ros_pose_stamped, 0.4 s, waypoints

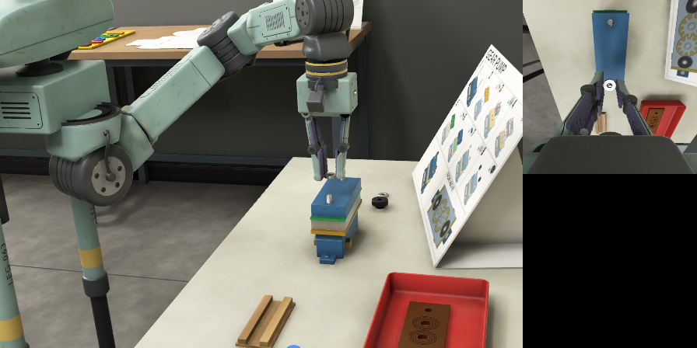R 649 25 1008, 0 0 -100, 100 0 0, 19. Base. Camera 920 -1076 1406, -31 89 -34, 95 31 -7
pose: {position: {x: 0.6487, y: 0.0249, z: 1.0076}, orientation: {x: -0.708, y: -0.706, z: -0.001, w: 0.002}}
gripper: {position: 0.0188}
base: {forward: 0.0000, left: 0.0000, turn_left: 0.000}

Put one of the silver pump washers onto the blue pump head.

pose: {position: {x: 0.6497, y: 0.0067, z: 0.9904}, orientation: {x: -0.708, y: -0.706, z: -0.001, w: -0.001}}
gripper: {position: 0.0092}
base: {forward: -0.0001, left: 0.0000, turn_left: 0.000}
